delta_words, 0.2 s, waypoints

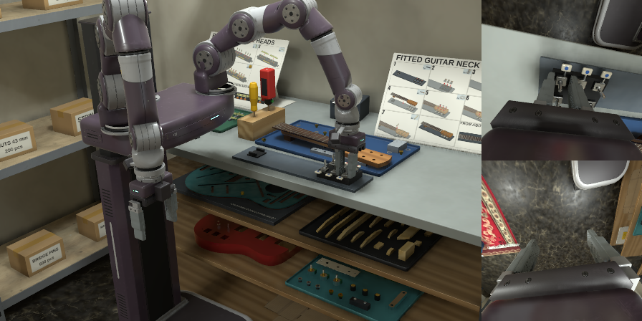R -231 681 1258, 0 100 0, 61 0 79, 94. L 270 723 1609, -1 100 -1, -76 0 65, 29. Base. Camera 767, -2 39 92, 100 5 0

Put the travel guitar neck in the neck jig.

R right 0 tipaway 0 L right 1 up 17 tipaway 0 close 3 B500500500
